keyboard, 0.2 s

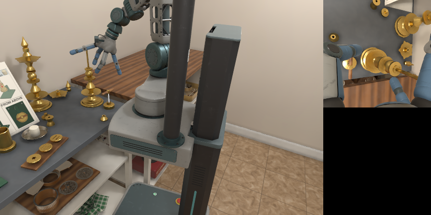R -301 389 1073, -47 88 -13, -35 -5 94, 86, tips 0 -52 157, 124 0 138, 0 53 158, -124 0 139. Base. Camera 579, 3 49 87, 100 -6 0

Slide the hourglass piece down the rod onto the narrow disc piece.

> d7 f4 s30 q1 l4 x1
